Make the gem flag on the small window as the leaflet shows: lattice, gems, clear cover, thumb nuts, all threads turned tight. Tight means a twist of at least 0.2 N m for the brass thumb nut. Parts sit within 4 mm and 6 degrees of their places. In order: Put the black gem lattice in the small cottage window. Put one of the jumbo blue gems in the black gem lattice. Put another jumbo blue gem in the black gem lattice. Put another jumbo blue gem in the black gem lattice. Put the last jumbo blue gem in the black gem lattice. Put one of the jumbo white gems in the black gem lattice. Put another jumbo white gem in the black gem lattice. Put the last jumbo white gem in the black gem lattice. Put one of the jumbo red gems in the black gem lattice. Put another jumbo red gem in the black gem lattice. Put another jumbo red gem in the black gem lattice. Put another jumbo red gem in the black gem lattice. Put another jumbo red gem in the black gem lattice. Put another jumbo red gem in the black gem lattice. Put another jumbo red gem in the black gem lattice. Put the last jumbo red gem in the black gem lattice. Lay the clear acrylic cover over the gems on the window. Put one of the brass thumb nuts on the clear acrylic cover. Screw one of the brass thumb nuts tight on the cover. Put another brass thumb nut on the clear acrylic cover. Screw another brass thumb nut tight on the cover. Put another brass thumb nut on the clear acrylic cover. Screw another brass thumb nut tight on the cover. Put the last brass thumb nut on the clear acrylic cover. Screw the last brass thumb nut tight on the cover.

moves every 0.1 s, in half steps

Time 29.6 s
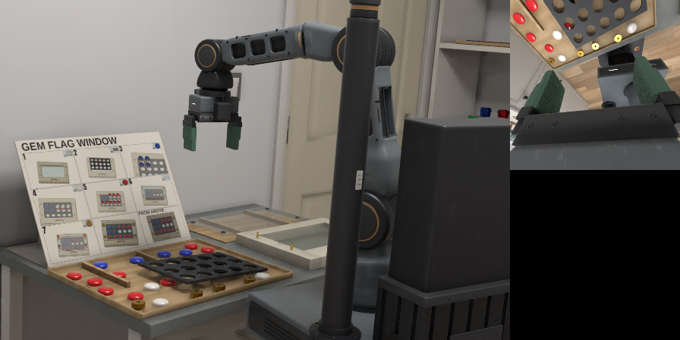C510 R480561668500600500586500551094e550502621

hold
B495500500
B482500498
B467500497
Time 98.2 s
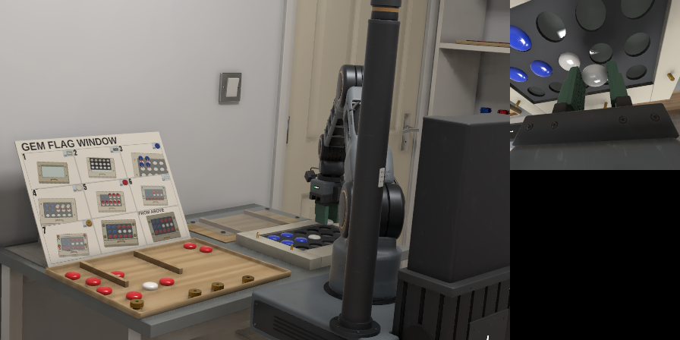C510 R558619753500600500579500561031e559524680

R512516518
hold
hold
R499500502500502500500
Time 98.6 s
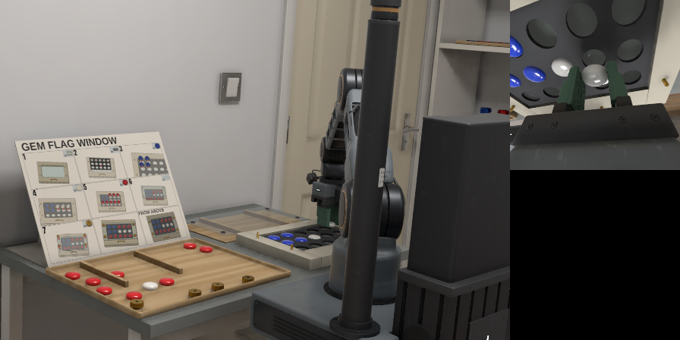C510 R559620754500600500579500561031e560526682

R499500502
R498506499
R497514501
R496522502
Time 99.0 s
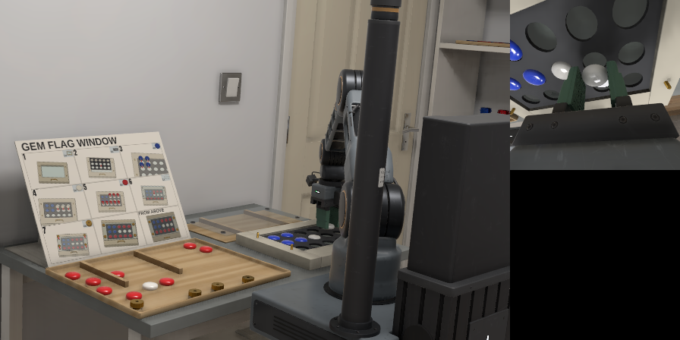C510 R559622754500600500580500561031e560526683

R498524503
R498524503
R499518502
R500512500500500500510
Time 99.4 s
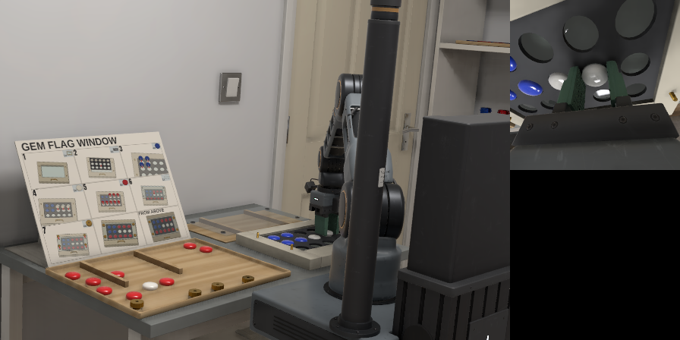C510 R558627755500600500580500561031e560529685

R500506500500500500505
hold
hold
hold
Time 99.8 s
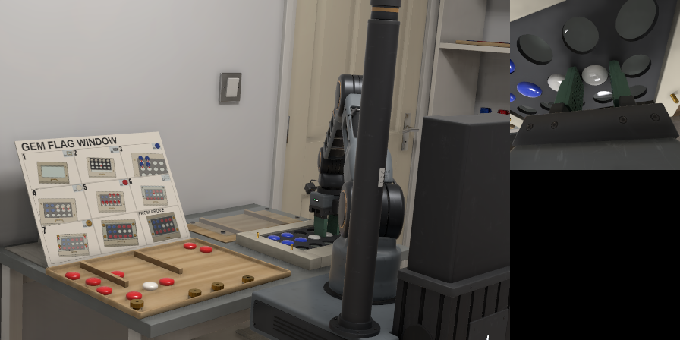C510 R558627755500600500580500561036e560529685

hold
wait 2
R498484499
R496466495
R482450481500504500500
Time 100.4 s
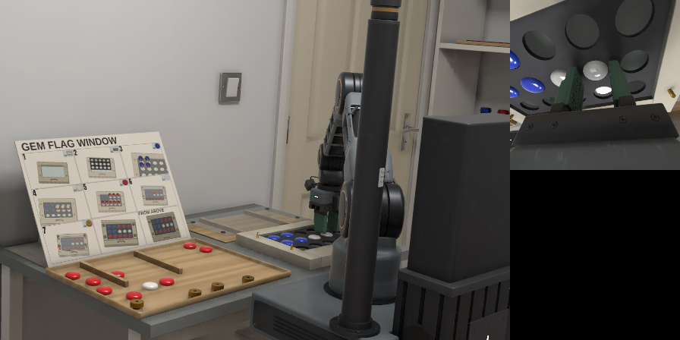C510 R558624754500600500580500561036e559527683

R465448462500508500500
R443464438500514500500
R425486417500518500500
R415498408500520500500
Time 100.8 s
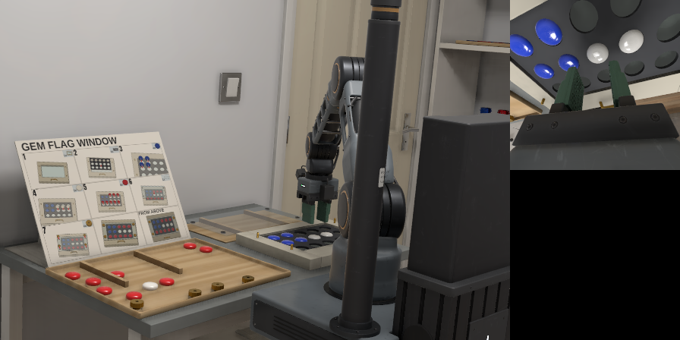C510 R546616742500600501585499553036e555518673

R412500405499520502506
R413500406499520502500
R415500408500520500500
R414500405498520499500
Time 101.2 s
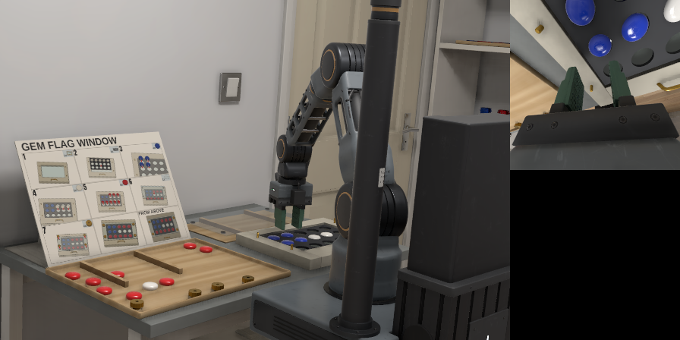C510 R527616722500600501592499539036e549511661

R413500404497520501500
R413500406499520502500
R413500406499520502500
R413500406499520502500
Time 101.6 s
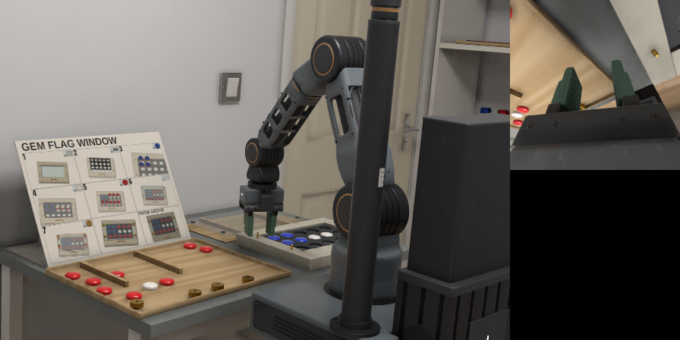C510 R509616702500600501597499525042e543508651

R410500407499520502500
R412502405499520502500
R412502405500520500500
R413500406500520500500
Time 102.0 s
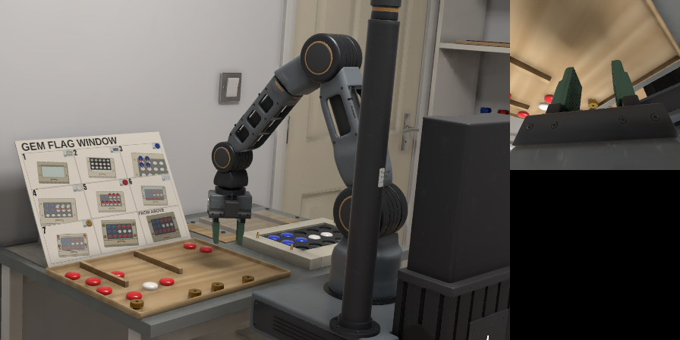C510 R490617682500600501599500511042e537508644

R412500408497520501500
R410500407497520501500
R410502404499520502500
R415506408499518502500
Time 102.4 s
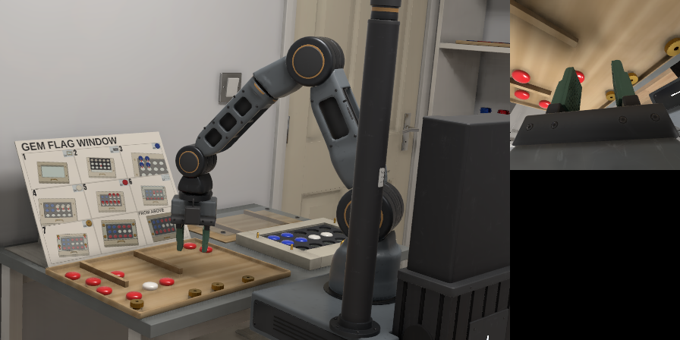C510 R471617662501600501600500496042e529510638

R419512415499516502500
R431526430499512502500
R443538441
R460538459
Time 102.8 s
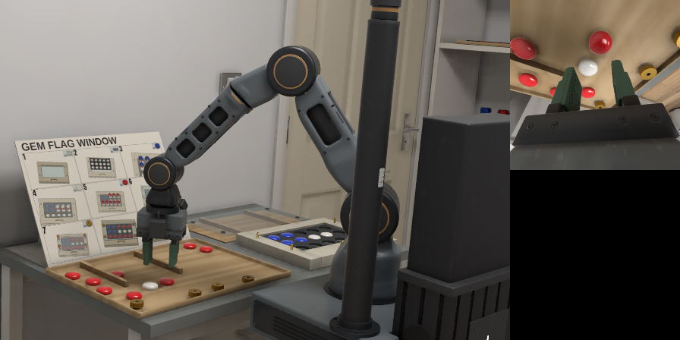C510 R456622647500600500599500487042e518515634

R475528476
R488516489
hold
hold
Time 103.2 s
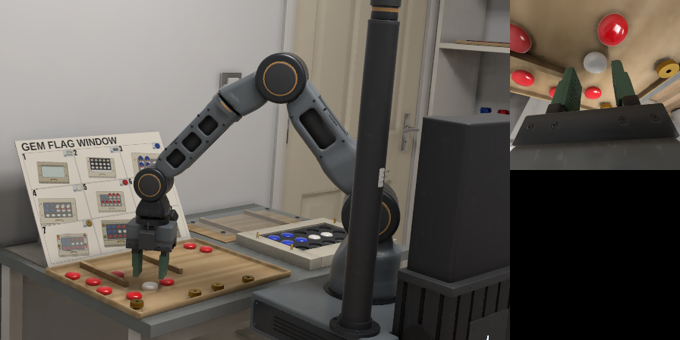C510 R453625643500600500599500487042e514518633

R500500500500502500500
hold
hold
R500514500
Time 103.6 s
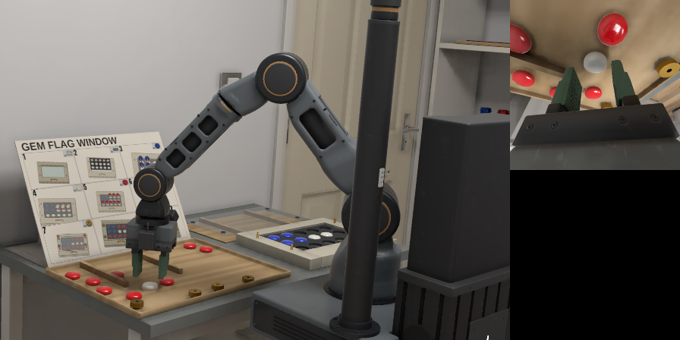C510 R453625643500600500599500486042e514518633

R501526503500498500500
R501530503
R502524501
R502514501
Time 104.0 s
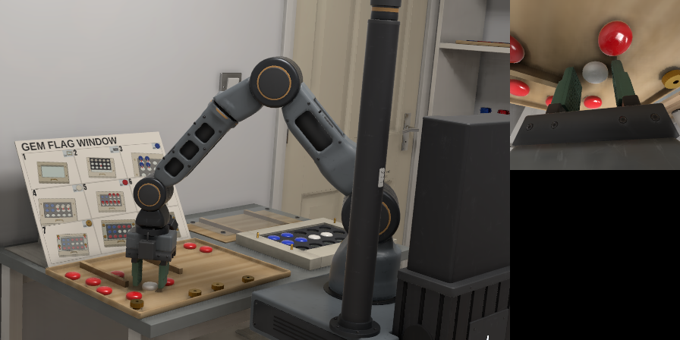C510 R453631644500600500599500487042e511520633

R500504500
hold
R500500500500500500484
hold
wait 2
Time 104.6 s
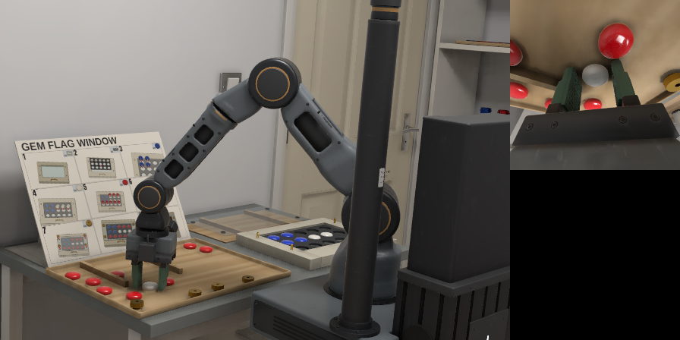C510 R453632644500600500599500487038e511521633

hold
hold
hold
hold
R500484500
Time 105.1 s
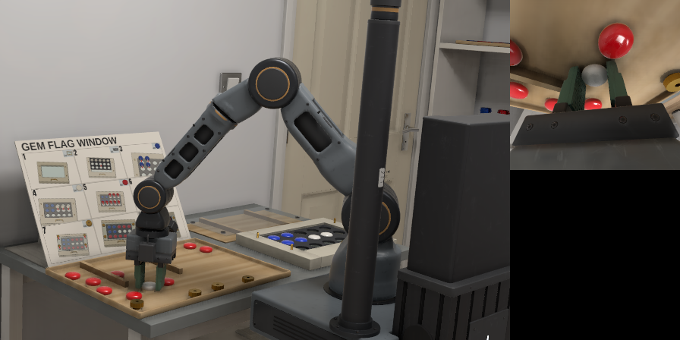C510 R453632644500600500599500487031e511521633

R502464501
R506442506
R516432515498502499500
R538444540498506499500
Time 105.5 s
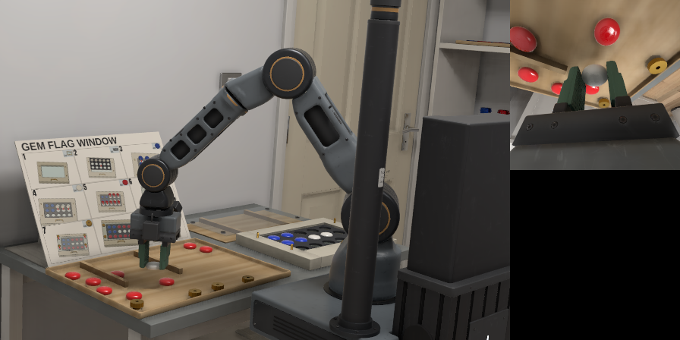C510 R455619646500600500599500486031e517516633

R561466567500508500500
R578486585501508498500
R585496592501510498500
R588500595501510498500
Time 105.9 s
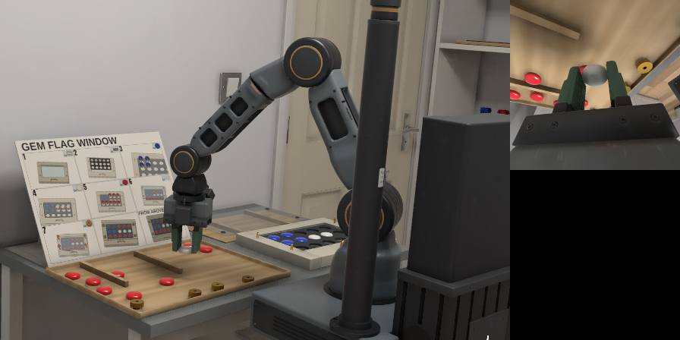C510 R472616664500600499598500479031e529510638

R588500595501510498500
R588500595501510498500
R588500595500510500500
R587502594500510500500
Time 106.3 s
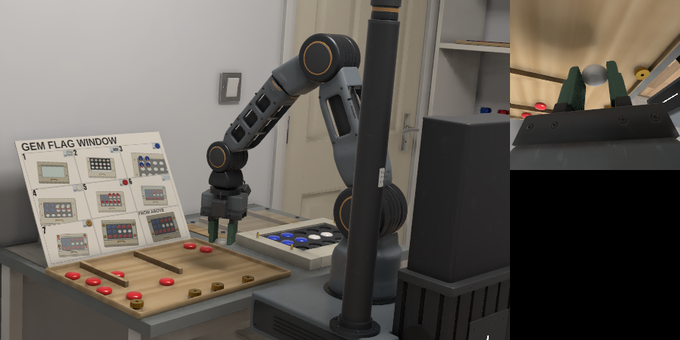C510 R491616684499600499596500472031e537508644

R588502595503510499500
R588500595503510499500
R588500595501510498500
R587500596501510498500
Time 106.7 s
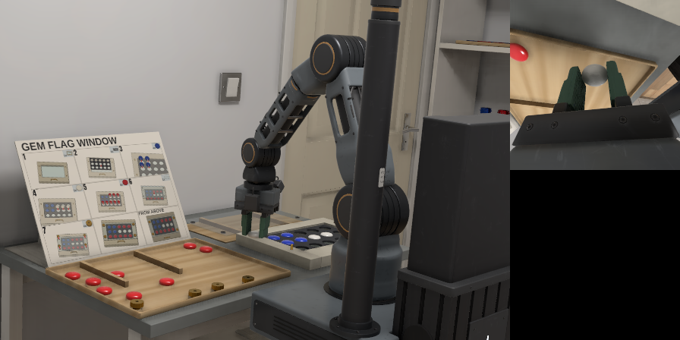C510 R511616703499600499594500465031e543508651

R589502597501510498500
R589500597501510498500
R587500596501510498500
R587502596501510498500
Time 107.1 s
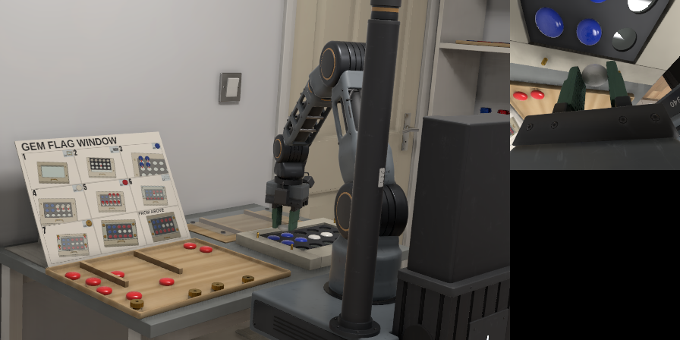C510 R530616723500600499591500458031e549511661

R588502595501510498500
R589502597501510498500
R589500597503510499500
R589502597501510498500
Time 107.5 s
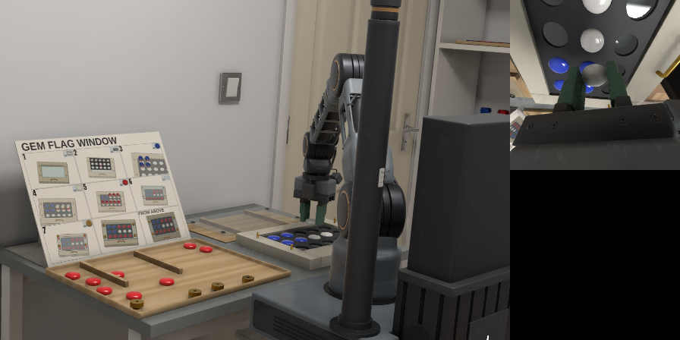C510 R549616743500600500587500451031e555517672

R588502595501510498500
R578510585500508500500
R568518574502506501500
R547522553
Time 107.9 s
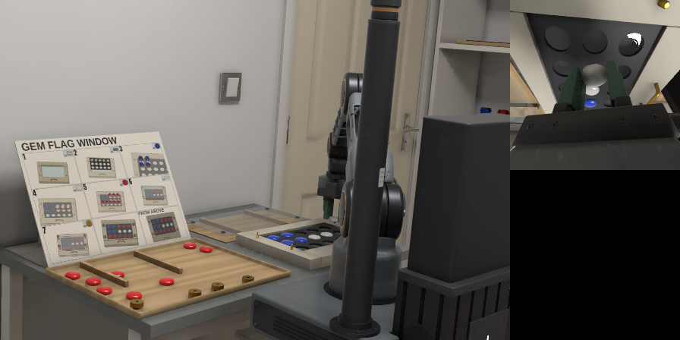C510 R565618760499600499584500447031e562528684

R528522533
R512514515501500498500
hold
hold
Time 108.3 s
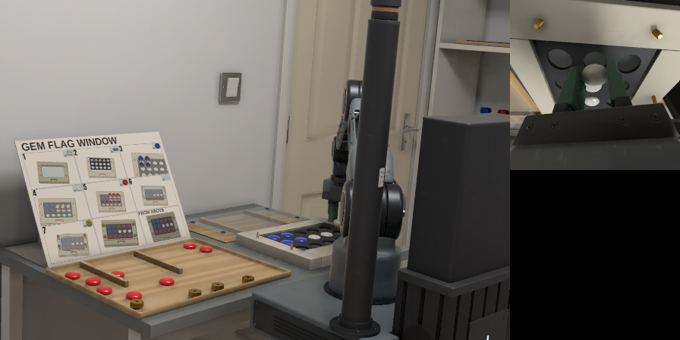C510 R568621763500600500584500447031e564532687

hold
hold
R502516501
R502530501
R502532501
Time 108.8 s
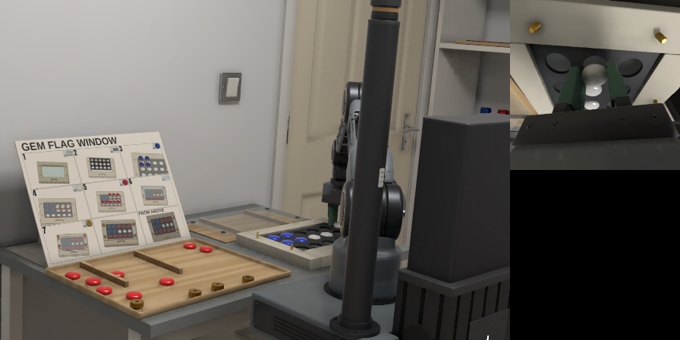C510 R568624763500600500585500447031e564534689

R500524500500502500510
R500514500500502500505
hold
R500500500
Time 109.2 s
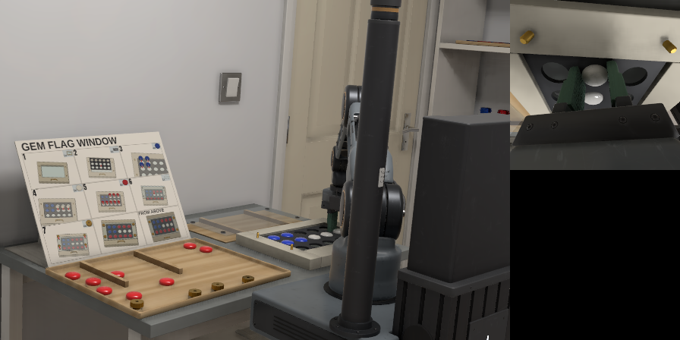C510 R568627763500600500584500446036e564535690

hold
hold
hold
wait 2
R500484500
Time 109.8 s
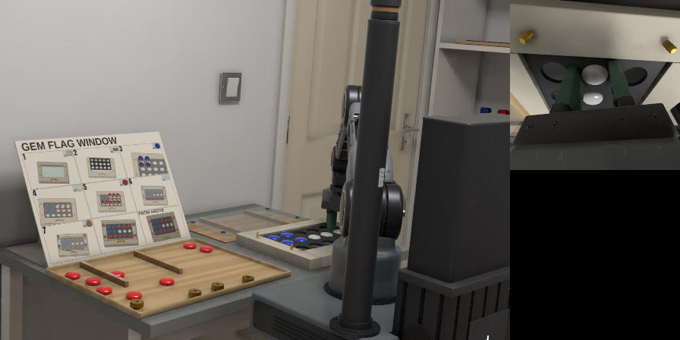C510 R568627763500600500584500446036e564535690

R496468499500498500500
R479452491500492500500
R457448481500484500500
R426462470500474500500
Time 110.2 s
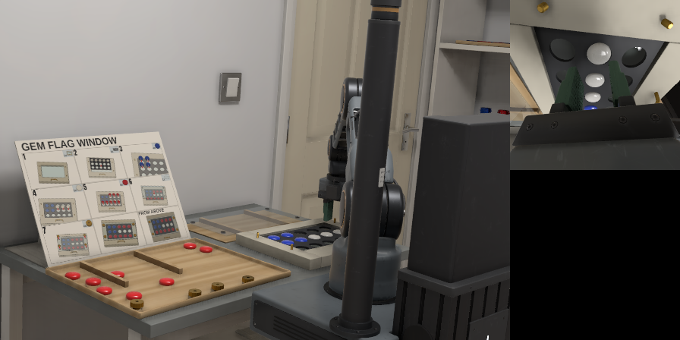C510 R563618761500600500587500451036e562530686

R402484459500464500507
R391498454500460500500
R388498452500458500500
R385500453500458500500
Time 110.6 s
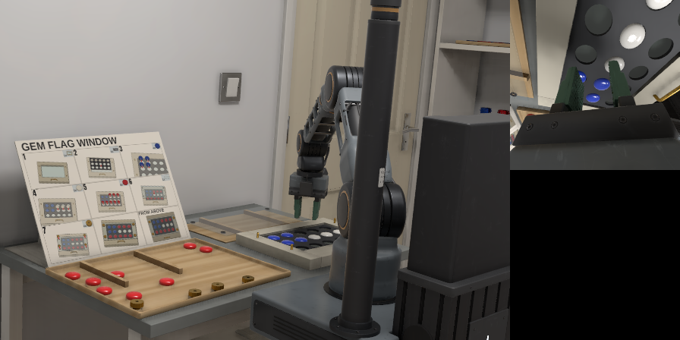C510 R541616752500600500598500478036e552524679

R388500452499458502500
R388500452499458502500
R388500452500458500500
R385500453500458500500
